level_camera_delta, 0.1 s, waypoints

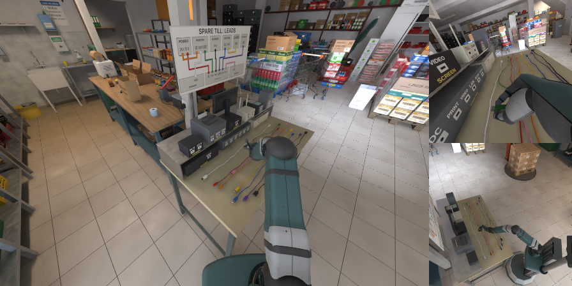R 229 680 792, -48 57 66, 83 7 55, 0, tips 8 34 124, 16 58 126, 6 38 71. Base. Head -3 39. Camera 770, 0 63 77, 100 0 0

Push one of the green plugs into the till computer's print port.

R480550450502495494500t508526491i506471486m500500500 E498501
